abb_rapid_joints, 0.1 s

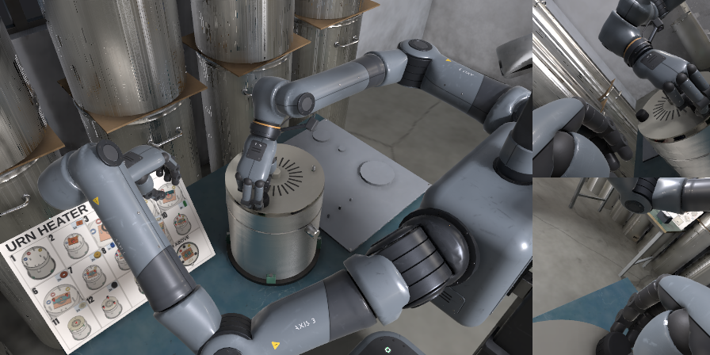R joints 90 25 -68 94 110 -62 -31, 435 197 289, 1 0 -100, -40 92 -1, 24, tips 15 25 123, 25 66 124, 6 65 123, -13 40 60. L joints 26 63 17 92 115 -99 -47, 524 366 372, 10 -33 -94, -26 90 -35, 20, tips 17 -29 123, 25 -65 125, 6 -65 124, -14 -66 121. Torso joints 622. Base. Camera -52 625 991, 52 -48 -70, -67 -74 0
T_ROB_R: MoveAbsJ [90.3,25.2,-68.1,94.0,110.3,-62.3,-30.5], vmax, fine, tool0;
T_ROB_R: g_MoveTo 23.8;
T_ROB_R: Set_thumb [14.8,25.2,123.2];
T_ROB_R: Set_index [25.3,66.2,124.1];
T_ROB_R: Set_middle [5.6,64.8,122.8];
T_ROB_R: Set_ring [-13.2,40.0,60.2];
T_ROB_L: MoveAbsJ [26.0,62.7,16.9,92.0,115.3,-99.2,-47.2], vmax, fine, tool0;
T_ROB_L: g_MoveTo 19.7;
T_ROB_L: Set_thumb [16.8,-28.5,123.3];
T_ROB_L: Set_index [25.1,-64.9,124.9];
T_ROB_L: Set_middle [5.6,-64.5,124.4];
T_ROB_L: Set_ring [-14.2,-65.5,121.1];
Set_torso [622.3];
Set_base [0.0,0.0,0.0];

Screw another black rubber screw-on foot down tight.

T_ROB_R: MoveAbsJ [96.2,31.8,-77.3,106.3,96.3,-48.3,3.9], vmax, fine, tool0;
T_ROB_R: g_MoveTo 8.4;
T_ROB_R: Set_thumb [18.8,35.1,121.2];
T_ROB_R: Set_index [25.4,64.2,123.8];
T_ROB_R: Set_middle [5.6,64.5,122.7];
T_ROB_R: Set_ring [-13.2,41.0,57.2];
T_ROB_L: MoveAbsJ [25.7,62.8,17.2,92.1,115.4,-99.3,-47.3], vmax, fine, tool0;
T_ROB_L: g_MoveTo 20.1;
T_ROB_L: Set_thumb [16.6,-27.7,123.8];
T_ROB_L: Set_index [24.7,-64.8,125.1];
T_ROB_L: Set_middle [5.6,-64.7,124.5];
T_ROB_L: Set_ring [-14.6,-65.4,121.2];
